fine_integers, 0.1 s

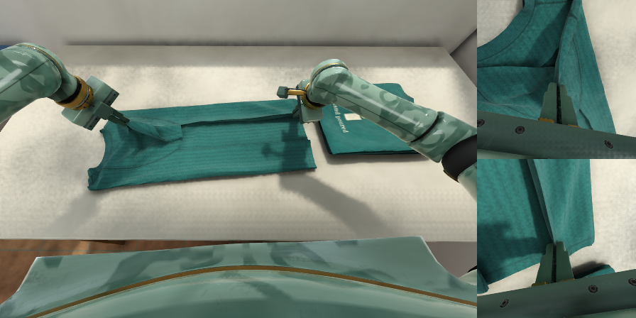R 559 -216 832, 40 2 -92, 92 6 40, 2. L 507 306 890, 24 -17 -95, 75 -59 30, 3. Base. Camera 148 -3 1310, 46 -2 -89, -5 -100 0
55940,-21586,83151,19367,20618,4246,242,50684,30575,89031,25739,12626,2103,261,0,0,0

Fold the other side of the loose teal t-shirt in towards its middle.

55465,-21555,82990,19259,20512,4384,0,49545,30971,88172,25754,12106,2004,27,2,2,2
